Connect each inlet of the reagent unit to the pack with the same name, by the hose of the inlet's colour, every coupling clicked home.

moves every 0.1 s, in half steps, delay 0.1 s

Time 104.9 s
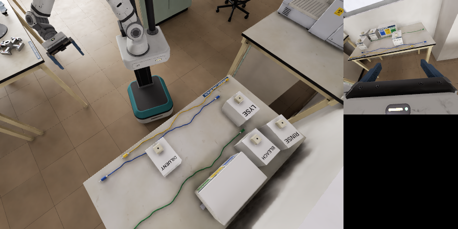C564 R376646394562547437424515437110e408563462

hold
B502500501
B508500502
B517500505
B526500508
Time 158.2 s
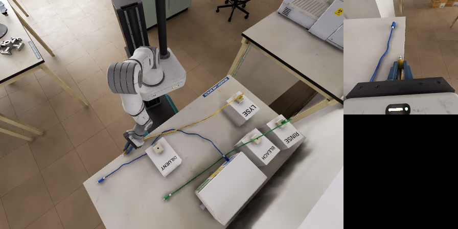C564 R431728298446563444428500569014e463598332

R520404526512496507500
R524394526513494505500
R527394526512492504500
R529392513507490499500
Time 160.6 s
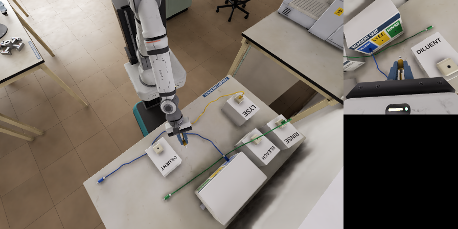C564 R517686300532581452406521472014e479563380

R589560456488474485500
R581568457486478488500
R576572454485480490500
R569576450481482492500
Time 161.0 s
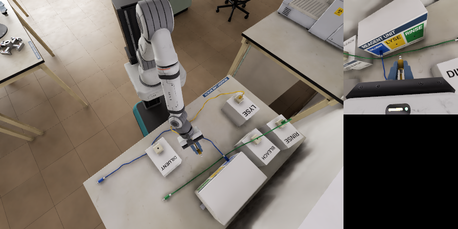C564 R536697291549574453416526453014e489573362

R563578449479486493500
R547570454481492497500
R533554463486496497500
R518534478492498498500
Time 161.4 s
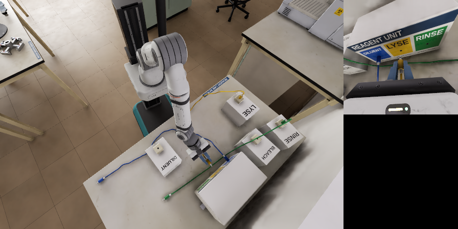C564 R548712281557565449422522441014e499589346

R508520489
R505510496
R501504498
hold
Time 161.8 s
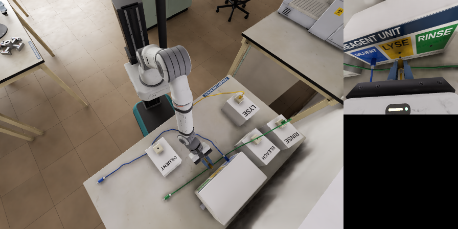C564 R551717277558562448423521440014e501595342

hold
hold
R505502496500498500500
R512502490
R513502489
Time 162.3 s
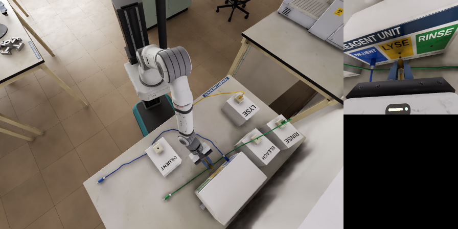C564 R552717277558562448423521439014e501595342

R510500489
R506500492
R506500492
R507500490
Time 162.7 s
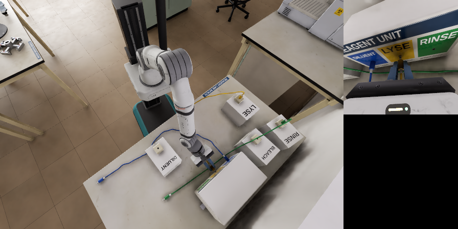C564 R554718275558563448424521439014e502596341

R512500486
R513502484498500499500
R516502483
R516502483
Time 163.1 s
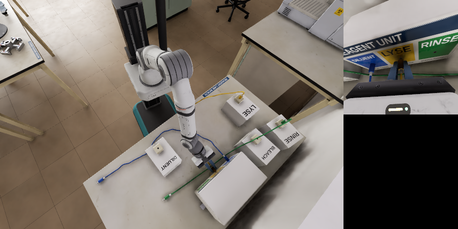C564 R555717273559562448424521439014e503597341

R518502478
R522504475497500496500
R521504477
R522504475
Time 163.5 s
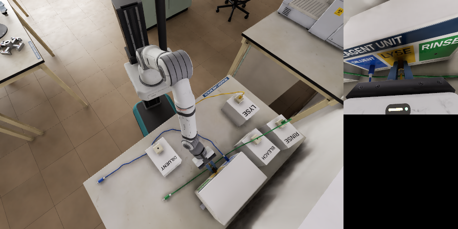C564 R556717272559562448424521439014e503598340

R521504477
R513502484496502498500
R505502494498500499500
R500500500500500500500
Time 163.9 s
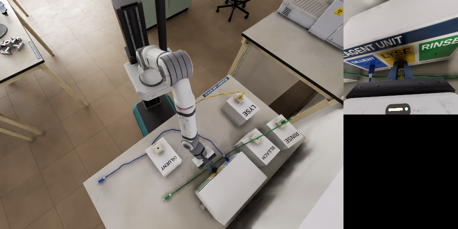C564 R556717272558563448424521439014e503598340

R496500503
hold
hold
hold
R496500503501500503518
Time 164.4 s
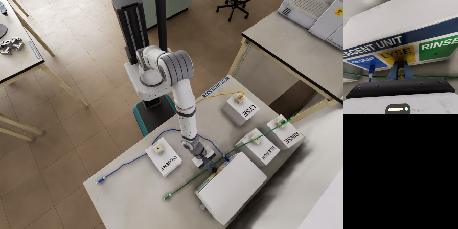C564 R556717272559562448424521439014e503597340

hold
hold
hold
hold
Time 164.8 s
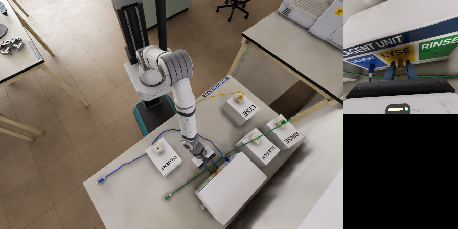C564 R555717272558563449424520439032e503597341

hold
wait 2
R491484513
R480464526
R464438538499502497500
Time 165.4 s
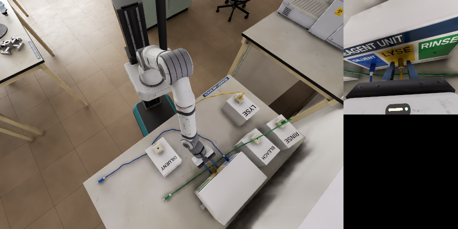C564 R554716274558563449424520439032e502596341

R454424539501506498503
R448420525506514501500
R448424504514522503500
R451434481519528503500
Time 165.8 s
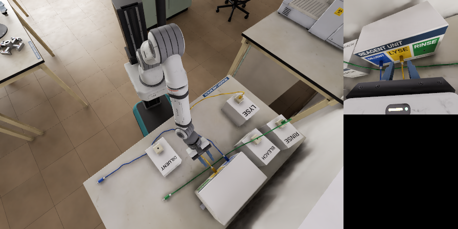C564 R545701280555564446420522445035e496583351

R452446466518532505500
R453462460515534506500
R454474458515536506500
R453488460515536506500
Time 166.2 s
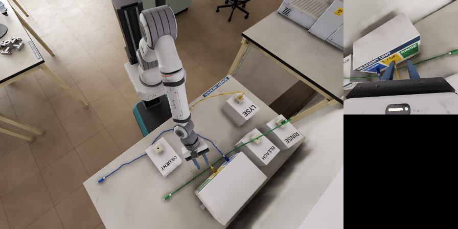C564 R535691274540572444409525467035e490575360

R453496460514534507500
R453502460513534509500
R455502461511536508500
R454500462508538506500
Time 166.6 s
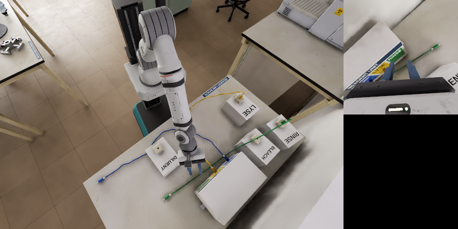C564 R526690266522580444403522493035e489575359

R454498462505538507500
R455498461503538508500
R459500462503538508500
R458500464500536509500
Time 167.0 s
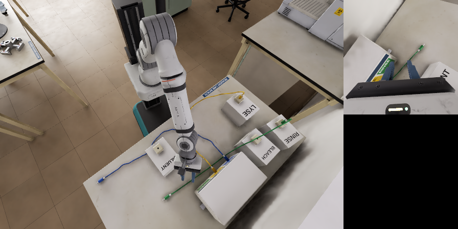C564 R516690258503582443404517520035e490578356

R457502466500536509500
R458514469497538510500
R461526471497538510500
R467538473496536512500
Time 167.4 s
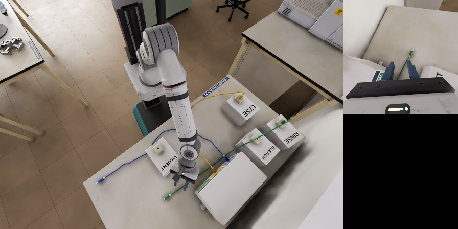C564 R507692252482582445411511545035e492582351

R467544476498536512500
R468550479495536513500
R470556480494534515500
R469568477496526512500
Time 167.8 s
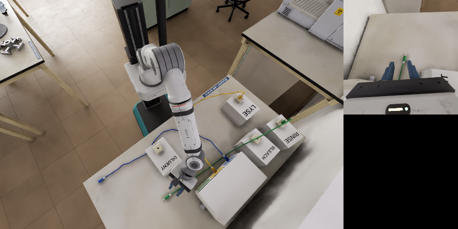C564 R500701247462578450425505566035e496592342

R468580474500518509500
R473574479502512505500
R482558486503506504500
R492534494
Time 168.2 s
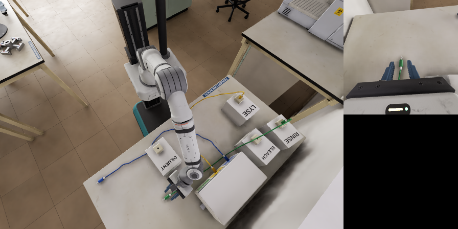C564 R495716242451575455433501574035e499606332

R495520497
hold
hold
hold
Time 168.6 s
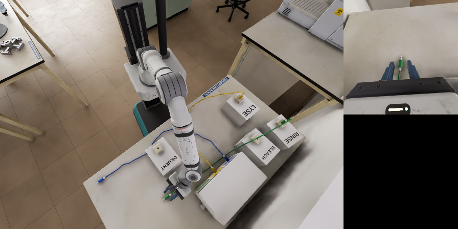C564 R494720242451575456433500574035e499610330

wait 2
R497518496500498500500
R496534491500494500500
R492544489
R492536489500496500500
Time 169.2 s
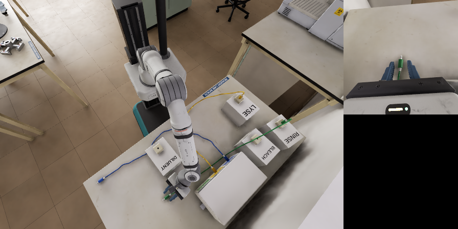C564 R493725241452575455431500573035e499612329

R494528495
R497518494
R499510497
hold
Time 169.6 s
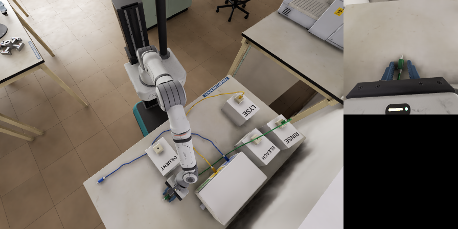C564 R492730239452575454431500572035e499617326

hold
R500500500500500500465
hold
hold
hold
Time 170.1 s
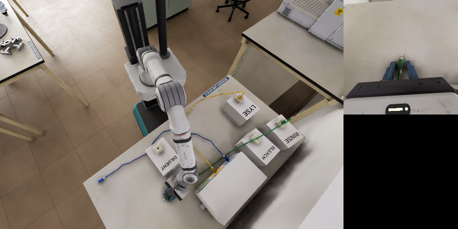C564 R492730239452575454431500572027e499618326

hold
hold
hold
hold
R501476498500498500500
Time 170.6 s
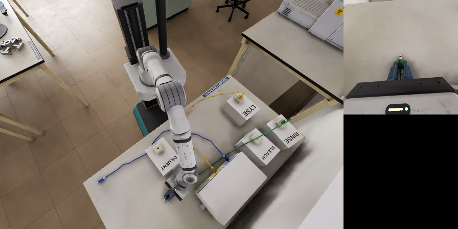C564 R492730239452575454431500572014e499618326

R504450497499494502500
R507416495499484511500
R510396494498474517500
R512386495497468519500
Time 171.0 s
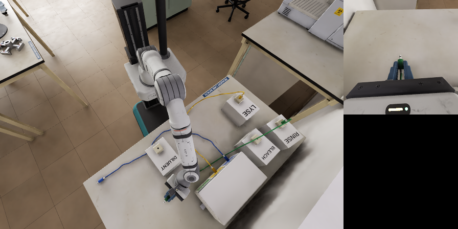C564 R493719238453573450425497566014e498612329

R512384499497466519500
R515388506499466520500
R518392509499466520500
R520396513500466518500
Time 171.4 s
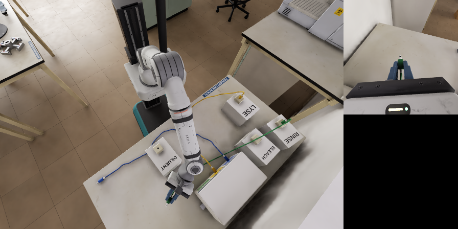C564 R496695238457566439413487547014e496596338

R520396517501466519500
R526400523501466519500
R533412531502464517500
R546440547502464517500
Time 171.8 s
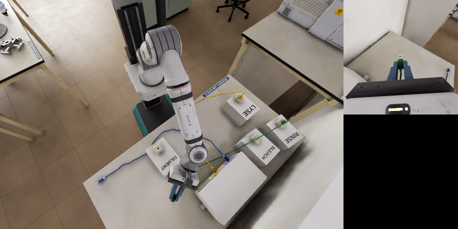C564 R501675242465562430406474524014e493583350

R560468561504464518500
R571490571504466518500
R571504571505466516500
R560536563505464516500
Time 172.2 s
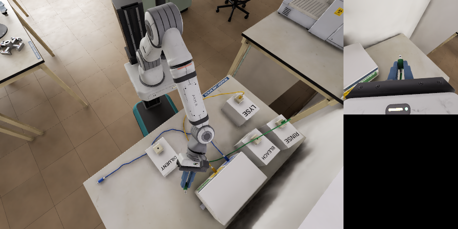C564 R514669254476560424407462499014e494575362

R548566550505464516500
R538592536505464516500
R530602525505464516500
R525606518503466515500
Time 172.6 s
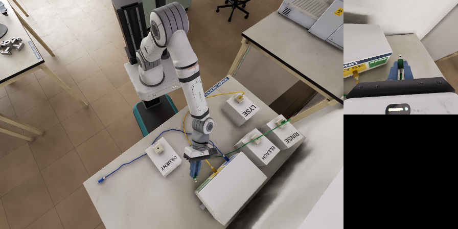C564 R524683264489561422416453475014e498575363

R525610513501466514500
R529610501501468516500
R529606493499470515500
R524586485499476511500
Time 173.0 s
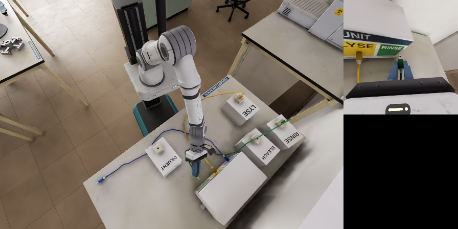C564 R529705265500562421430444456014e504586353

R516562486499482506500
R510536489
R505520494
R504506497
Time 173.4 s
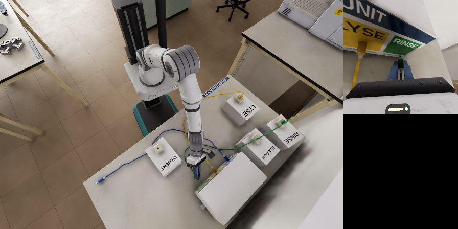C564 R532717263506561421437441449014e508596344

hold
hold
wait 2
R505498494501498503500
R511498488501496503500
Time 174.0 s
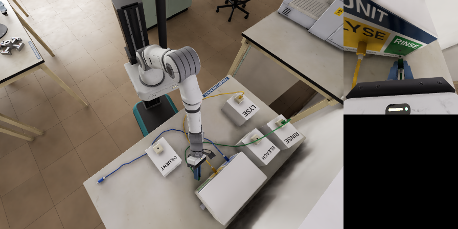C564 R532717263506561421437442449014e508597344

R511498488
R507498490500498500500
R506498492
R506500492
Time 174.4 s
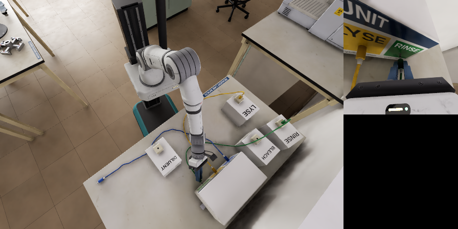C564 R534717260507562422438441448014e509598343

R510500489
R511500488498498499500
R512500486
R515500485499498497500
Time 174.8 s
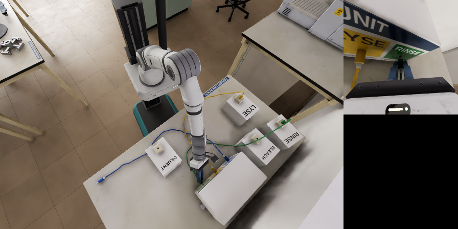C564 R536717259507562422438441448014e509599343

R516500483499498497500
R518500478
R519500476496496498500
R519500476
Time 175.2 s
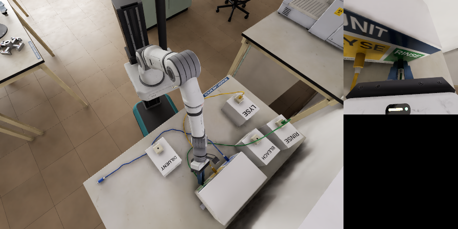C564 R537717257508562422438442448014e510600342

R520500474
R519500476
R512500486
R505498496498498499500
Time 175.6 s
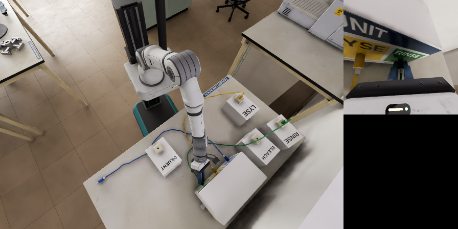C564 R537717257507562422438442448014e510600342

R502498501500500500500
R498498504
R497498505
hold
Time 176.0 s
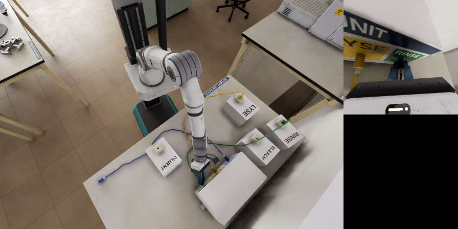C564 R537717257507562422438441448014e510599342

hold
R497498505501500503518
hold
R497498505500500500500
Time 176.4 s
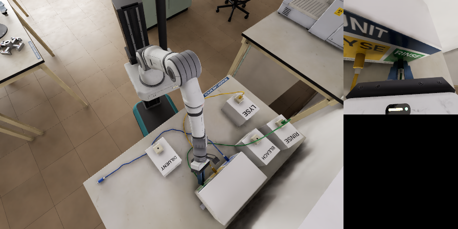C564 R537717257507562422438441448016e509599342

hold
hold
hold
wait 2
R490484511500502500500
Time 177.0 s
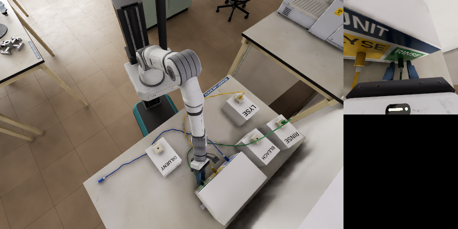C564 R537717258507562422438441448032e509599343

R479464523501506498500
R463440537501514494500
R447428545500522491500
R430426538501526489500
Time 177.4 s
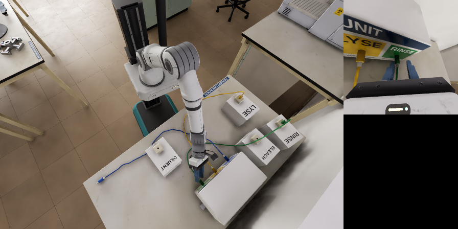C564 R533711262505562422435443450032e507593347

R417432524500528487500
R405442509500532487500
R399450499500534487500
R395460494500534487500
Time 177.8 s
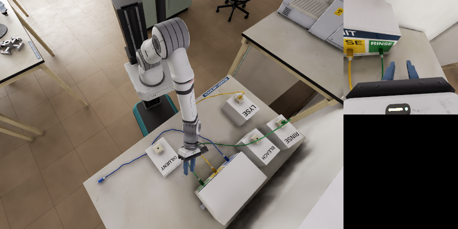C564 R517697268495562422422449465032e498580356

R390468494499534486500
R388480493498534487500
R388490493498534487500
R388498493498536487500
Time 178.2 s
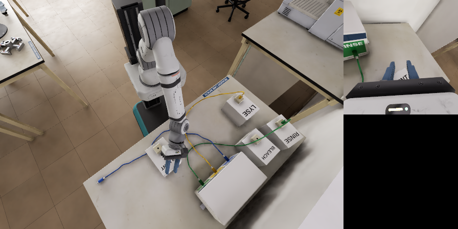C564 R495690267483562424411457485032e488575359

R388498493496536486500
R388498493496536486500
R390500494494534486500
R390500494493536487500
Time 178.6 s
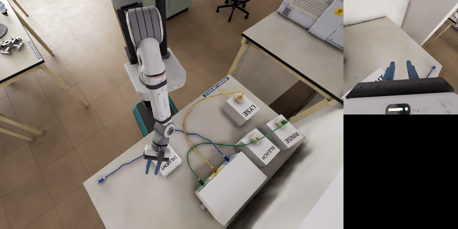C564 R472689266470563428406466509032e479574358

R390500494493536487500
R390498494493536487500
R390500494493534487500
R389508496492534489500
